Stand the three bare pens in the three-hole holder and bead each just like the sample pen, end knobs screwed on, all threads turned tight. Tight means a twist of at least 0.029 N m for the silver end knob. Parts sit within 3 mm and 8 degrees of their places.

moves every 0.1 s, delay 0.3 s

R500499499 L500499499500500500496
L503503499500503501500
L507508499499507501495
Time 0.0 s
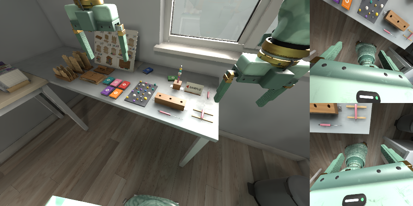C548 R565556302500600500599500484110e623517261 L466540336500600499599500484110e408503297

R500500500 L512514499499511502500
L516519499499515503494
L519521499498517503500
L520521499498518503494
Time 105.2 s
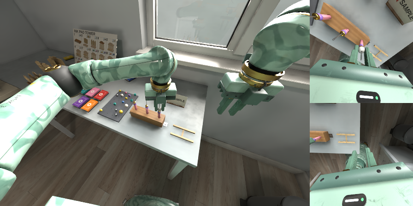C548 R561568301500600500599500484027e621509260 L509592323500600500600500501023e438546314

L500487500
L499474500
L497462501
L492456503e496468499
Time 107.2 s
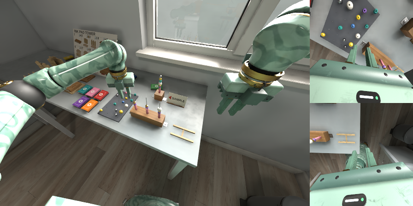C548 R561568301500600500599500484027e621509260 L466597346500600499600500501026e408553305

L499509500
hold
hold
hold
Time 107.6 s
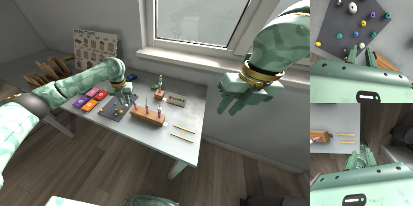C548 R561568301500600500599500484027e621509260 L462611348500600499600500501026e407561302

hold
L501506500
L501511500
L501511500
L500507500
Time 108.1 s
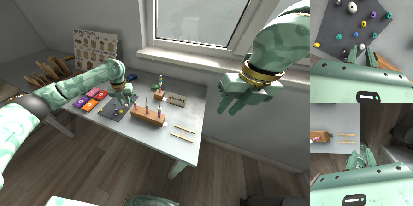C548 R561568301500600500599500484027e621509260 L462612348500600500600500501026e407562302

L500503499
L500501499
hold
L500500500501500500489
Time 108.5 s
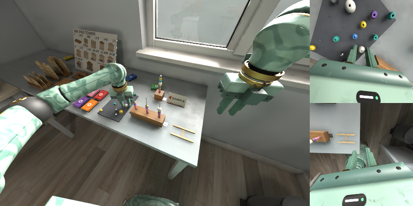C548 R561568301500600500599500484027e621509260 L463616348500600499600500501026e408564301

hold
L500499499500500500500
hold
L500497500
L500486499500500500496
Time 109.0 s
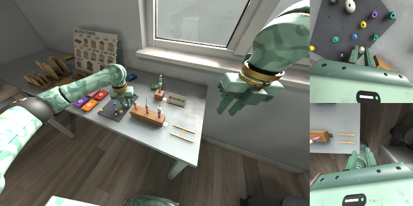C548 R561568301500600500599500484027e621509260 L463616348500600500600500501019e408564301

L501473499
L504460498
L507452496
L510449494
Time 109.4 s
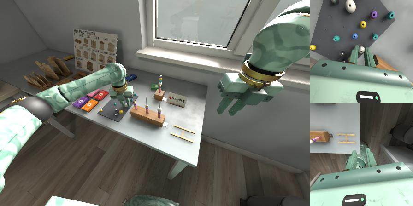C548 R561568301500600500599500484027e621509259 L463612348500600500600500501019e407561302

L513449492e507469510
L520453489e512470510
L528458485e516469510
L536467481e522473511
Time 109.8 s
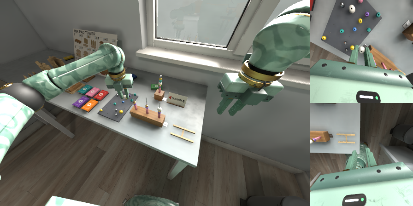C548 R561568301500600500599500484027e621509260 L466595347500600501600500501019e407551305

L541477479e526479511
L542488479e528486510
L539496480e527493508
L528504485
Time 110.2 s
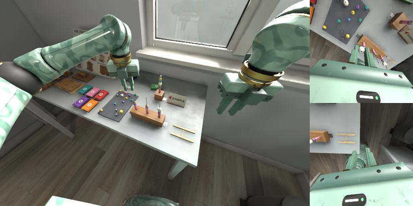C548 R561568301500600500599500484027e621509260 L477577341500600500600500501019e414539309

L516508491
L506506496
hold
hold
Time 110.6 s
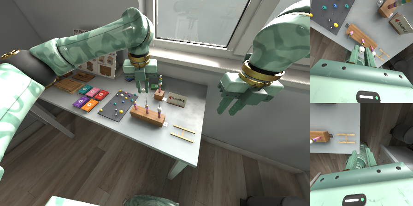C548 R561568301500600500599500484027e621509260 L493575333499600500600501501019e425535313

L500502495
L501504492
L500505495
L499505500
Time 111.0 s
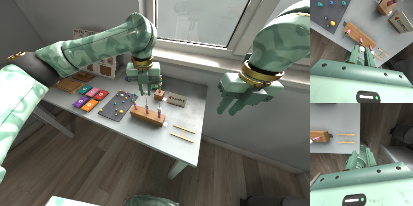C548 R561568301500600500599500484027e621509260 L494576332500600500600500501019e426536313

L499507501
L500511500
L500520499
L500527498e499523498
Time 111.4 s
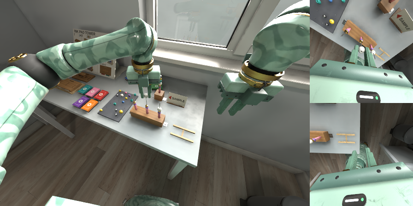C548 R561568301500600500599500484027e621509260 L494579330500600500600500501019e426537313

L499525498e499522498
L500518498e500515498
L500509499e500508499
hold
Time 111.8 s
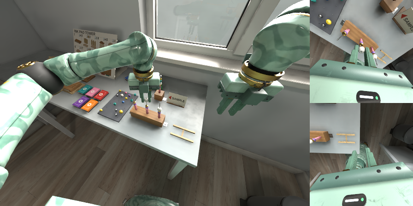C548 R561568301500600500599500484027e621509260 L494587330500600500600500501019e425544312

hold
hold
L500500499500500500510
L500500499500500500507
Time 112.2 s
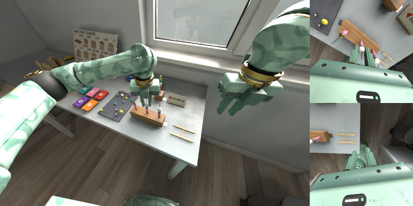C548 R561568301500600500599500484027e621509260 L494592330500600500600500501019e425548312

L500497499
L500486499
L499473500
L497461502500501500500
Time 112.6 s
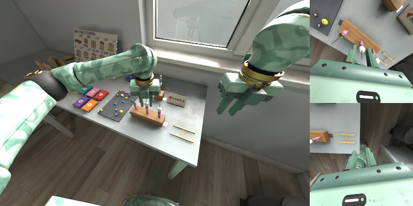C548 R561568301500600500599500484027e621509260 L494592330500600500600500501026e425548312

L492457506500504500500
L480473518500509500500e491489498
L468496529500515501500e485510496
L463513534500517501500e484522495
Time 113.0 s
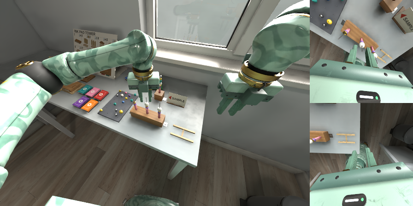C548 R561568301500600500599500484027e621509260 L494582330500600500600500500026e425540313

L464519534500518500500e487526494
L465523532500518500500e490528494
L466527530501518501500e493529494
L467530530501518501500e497530494
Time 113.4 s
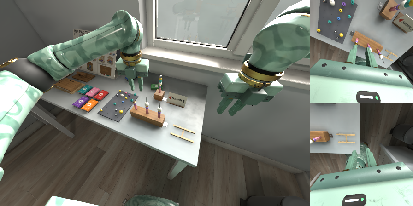C548 R561568301500600500599500484027e621509259 L482577341500600500598500481026e419541311

L468531530501517501500e501530494
L468532529501517501500
L470532528501517500500
L473533525501515500500
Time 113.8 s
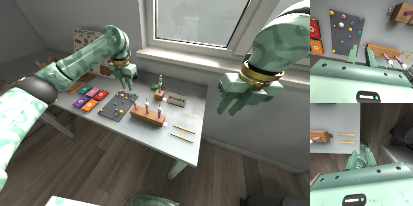C548 R561568301500600500599500484027e621509259 L466590357500600499588499453026e417556308

L478534519501512501500
L486529511501507501500
L495520505
L499510501
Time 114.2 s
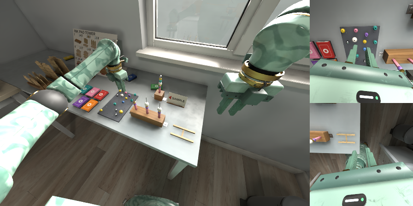C548 R561568301500600500599500484027e621509259 L456602367501600499576498435026e419563307

L500503500
hold
hold
hold
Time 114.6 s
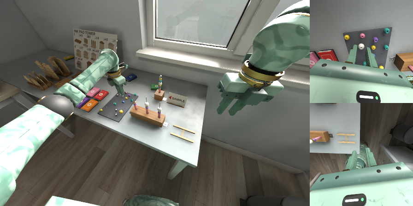C548 R561568301500600500599500484027e621509260 L452611370500600499572499430026e421567306

hold
L500506499
L500511499501501500500
L500511499
L500508499500500500500
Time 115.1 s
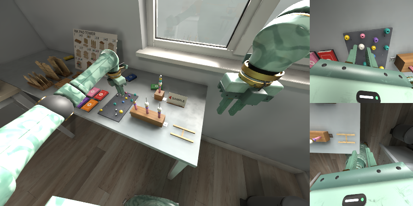C548 R561568301500600500599500484027e621509260 L452612370500600499572500430026e421567306

L500504499
hold
hold
L500499500500500500489
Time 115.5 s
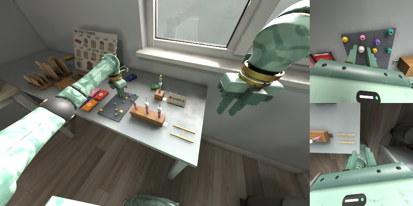C548 R561568301500600500599500484027e621509260 L452616370500600500572500430026e422569305

hold
hold
hold
L500497499
L501486498
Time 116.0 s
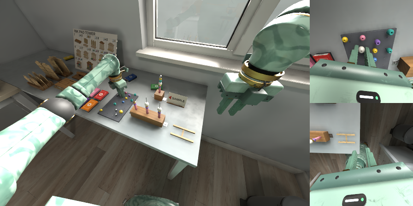C548 R561568301500600500599500484027e621509260 L452616370500600500572500430019e422569305

L502474496
L509465488
L516461480
L521459475
L522460473
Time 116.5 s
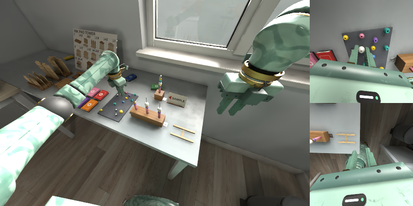C548 R561568301500600500599500484027e621509260 L453609369500600500572500430019e419566306

L523462472
L525463471
L526466469
L527469467e500467505
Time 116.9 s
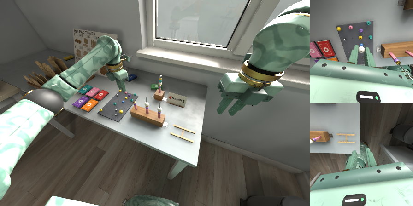C548 R561568301500600500599500484027e621509260 L460594360500600501572501430019e416559307

L527477467
L527485468
L521495476
L513502485
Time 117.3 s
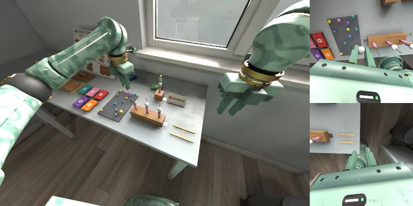C548 R561568301500600500599500484027e621509260 L473578345500600501572501430019e414544309

L506503492
hold
hold
hold
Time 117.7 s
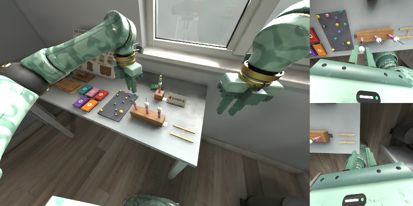C548 R561568301500600500599500484027e621509260 L480576337500600500572500430019e416541310

L497502496
L495504494
L496505496
L500505500
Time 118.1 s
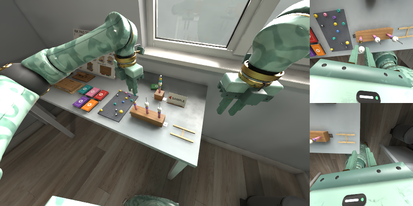C548 R561568301500600500599500484027e621509260 L480577336500600500572500430019e415542310

L501507501
L501511501
L500520501
L500526501e501524497
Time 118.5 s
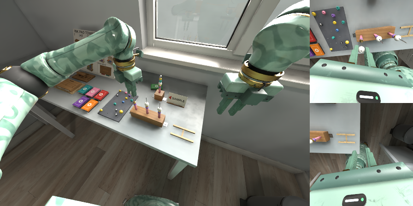C548 R561568301500600500599500484027e621509260 L479579335500600500572500430019e414543309

L500524500
L500518500
L500509500
hold
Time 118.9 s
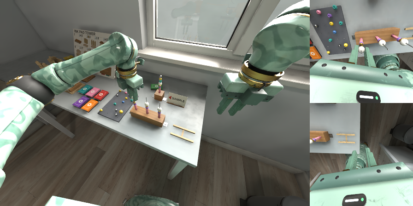C548 R561568301500600500599500484027e621509260 L479589336500600500572500430019e415552308

hold
L500500499500500500510
L500500499500500500507
L500497499
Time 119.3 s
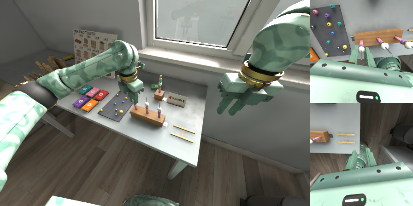C548 R561568301500600500599500484027e621509260 L479592336500600500572500430019e415554308

L500487499
L500475499
L498462500
L494458502
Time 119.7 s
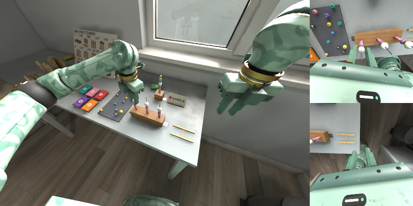C548 R561568301500600500599500484027e621509260 L479591336500600500572500430026e415554308

L481475509e490485497
L467499515500500500497e482506492
L461519517e479520489
L463528516e481525487
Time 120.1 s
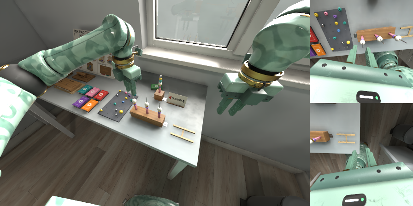C548 R561568301500600500599500484027e621509260 L477576337500600500571500430026e414542309

L466533515e485527487
L468534514e488528487
L469536514
L471538513500500501497
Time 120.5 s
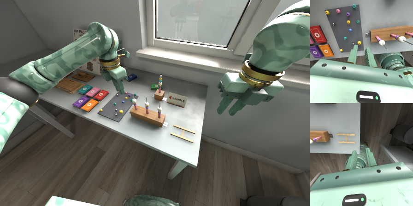C548 R561568301500600500599500484027e621509260 L462585344500600500571499430023e406549305

L475537511
L481535508
L489528505
L496519502
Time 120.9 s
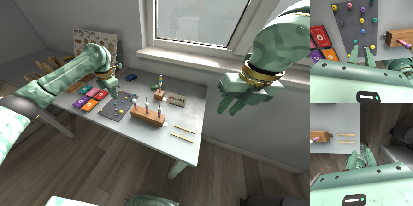C548 R561568301500600500599500484027e621509260 L449600350500600499571499430020e402560299

L500509500501500500500
hold
hold
hold
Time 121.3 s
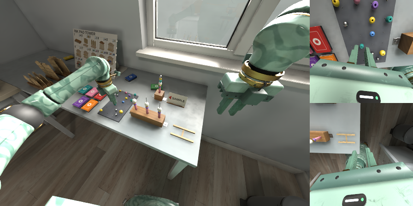C548 R561568301500600500599500484027e621509260 L445611352500600499571500430020e401567296

L500506499
L500511499
L500511500
L501507500
hold
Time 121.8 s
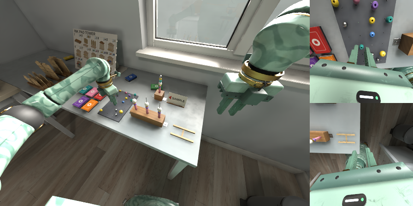C548 R561568301500600500599500484027e621509260 L445612352500600500571500430020e401568296

L500501499
hold
L500499500500500500489
L500499500
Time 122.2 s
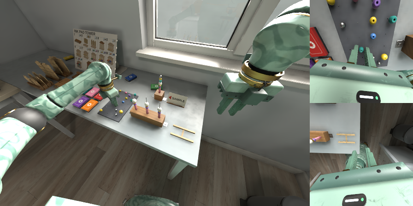C548 R561568301500600500599500484027e621509260 L445616352500600500571500430020e402570295

hold
hold
L500493499e500500500
L501481499
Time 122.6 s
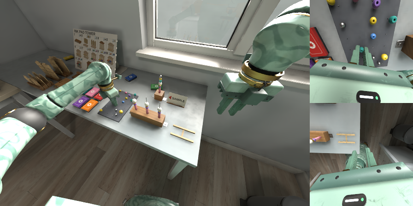C548 R561568301500600500599500484027e621509260 L445616352500600500571500430013e402570295

L507470497
L514461493
L521457490
L524457488
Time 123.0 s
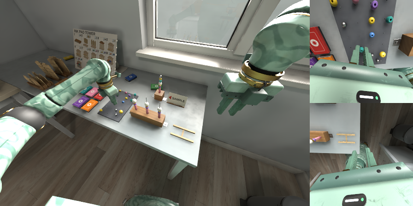C548 R561568301500600500599500484027e621509260 L446609351500600500571500430013e402567296

L527459487
L529461487
L532464486
L535468484e518477513
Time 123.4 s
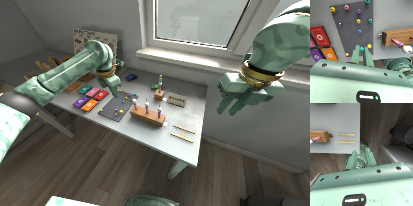C548 R561568301500600500599500484027e621509260 L456591347500600500571501430013e403555302

L539474482
L542479481
L544486481
L545492481
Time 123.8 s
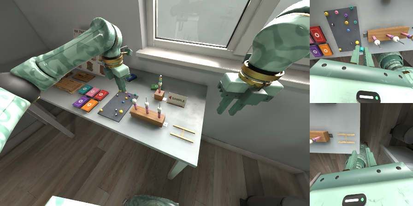C548 R561568301500600500599500484027e621509260 L469579341500600500571500430013e408546306

L545496480e533496510
L545499480
L544502480
L542502481
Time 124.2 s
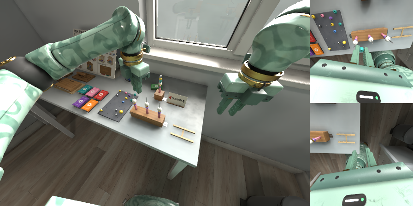C548 R561568301500600500599500484027e621509260 L488574333499600500571501430013e420538311

L533504485
L520507491e517508501
L509507496
hold
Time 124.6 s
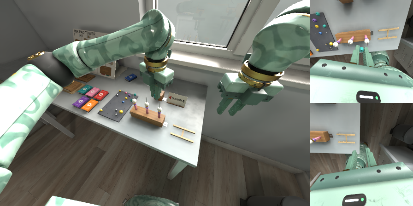C548 R561568301500600500599500484027e621509260 L508575324499600500571501430013e439536314

hold
hold
L497502497
L495504494
L496505496
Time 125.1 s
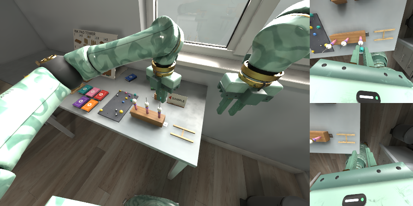C548 R561568301500600500599500484027e621509260 L510577323500600500571500430013e441539315

L499506500
L501511502
L501517501
L500519500
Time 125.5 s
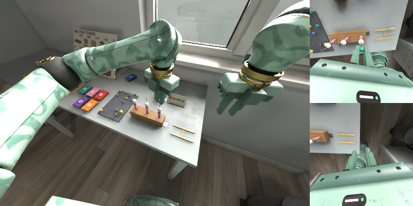C548 R561568301500600500599500484027e621509260 L509578322500600500571500430013e439541314

L499517500
L500510500
L500503500
hold
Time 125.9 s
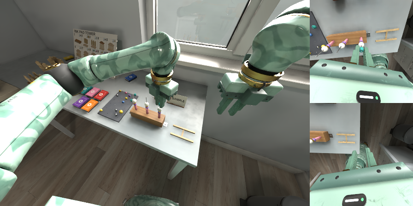C548 R561568301500600500599500484027e621509260 L509585322499600500571500430013e439545314

hold
L500500499500500500510
L500500499500500500508
hold
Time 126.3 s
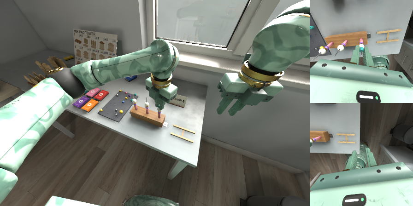C548 R561568301500600500599500484027e621509260 L509588323500600500571500430013e439547314

hold
L500492500e501498500
L500479500e501487502
L496468504e498476502
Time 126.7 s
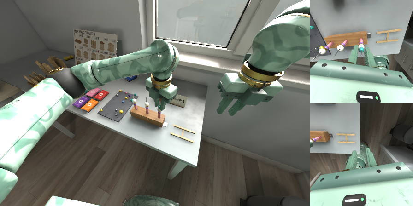C548 R561568301500600500599500484027e621509260 L509588323500600500571500430021e439547314

L489463513e493472501
L481470523e488480499
L474487534e485496498
L470504539
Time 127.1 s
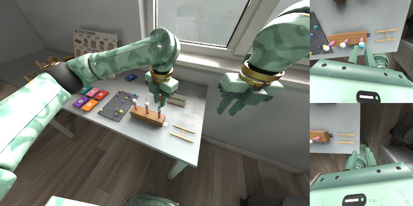C548 R561568301500600500599500484027e621509260 L508578324500600500571500430021e438539314

L469516539
L471523537
L473527536
L474531535
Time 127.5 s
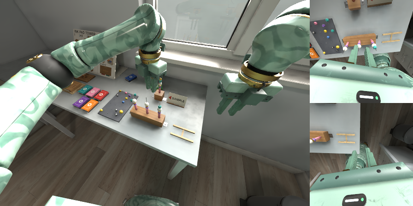C548 R561568301500600500599500484027e621509260 L499574337500600499571500430021e433539314

L475534533e500531495
L475535532e503531495
L475536532
L478535529
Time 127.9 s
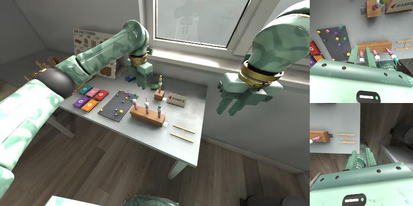C548 R561568301500600500599500484027e621509260 L487585353500600499571499430021e430549313

L481536524
L487532517
L493525509
L498515504
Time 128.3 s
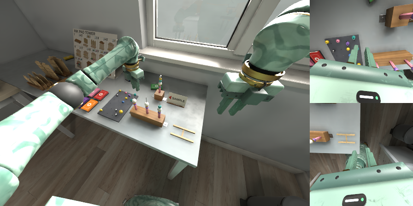C548 R561568301500600500599500484027e621509259 L476600366500600498571499430021e433559311

L500507501
hold
L501499499501500500500
L500499499
